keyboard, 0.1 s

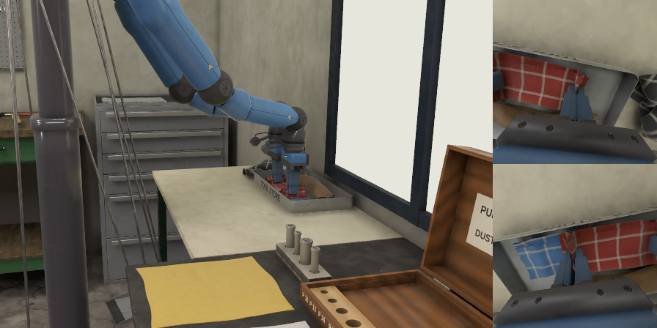R 150 456 1624, 0 100 1, -27 -1 96, 9. L 110 456 1762, 0 100 -3, -28 3 96, 5. Base. Camera 1289, 0 23 97, 100 -1 0

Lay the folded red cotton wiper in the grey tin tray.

R> s1 x4 L> x5
